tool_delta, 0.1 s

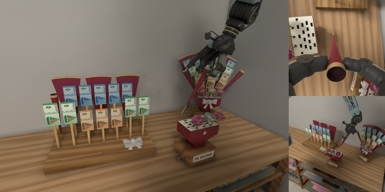R 277 132 707, -40 91 6, -20 -15 97, 21, tips 0 -25 158, 30 97 176, 0 19 160, -30 104 173. Base. Camera 490, 1 33 94, 100 -3 0

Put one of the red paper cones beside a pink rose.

R462480474503509484486t500505498i500500500m500491497r500504497
